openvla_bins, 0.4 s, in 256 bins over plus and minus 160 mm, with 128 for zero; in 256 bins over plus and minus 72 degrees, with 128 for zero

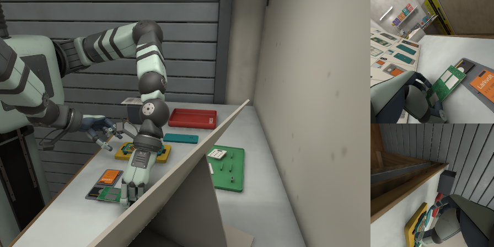R -210 54 697, 76 63 16, 14 -40 90, 40, tips 12 3 104, 13 75 105, 5 36 63, -8 34 56. L -122 171 538, -14 90 41, 14 -39 91, 24, tips 13 -14 91, 13 -64 91, 5 -37 54, -8 -36 48. Base. Camera 376, 1 -91 -41

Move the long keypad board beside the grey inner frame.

128 128 128 128 128 128 125 128 128 128 128 128 128 128 128 128 128 128 128 128 126 127 128 128 128 86 127 133 129 128 123 129 128 128 128 128 128 128 128 128 128
